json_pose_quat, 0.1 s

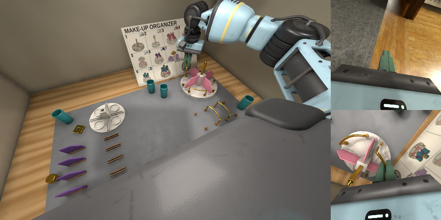R 613 -356 938, 0 2 -100, 72 70 1, 5. L -161 268 388, -82 0 -57, 0 100 0, 0. Base. Head -25 56. Camera 182 -30 1289, 51 -24 -83, -42 -91 0
{"right": {"position": [0.613, -0.356, 0.938], "rotation": [0.003, -0.389, -0.921, -0.007], "gripper": 0.005}, "left": {"position": [-0.161, 0.268, 0.388], "rotation": [0.463, -0.003, -0.886, 0.000], "gripper": 0.000}, "base": [0.000, 0.000, 0.000], "head": [-0.437, 0.977]}

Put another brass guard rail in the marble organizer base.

{"right": {"position": [0.619, -0.354, 0.894], "rotation": [-0.002, -0.363, -0.932, -0.011], "gripper": 0.000}, "left": {"position": [-0.161, 0.267, 0.388]}}
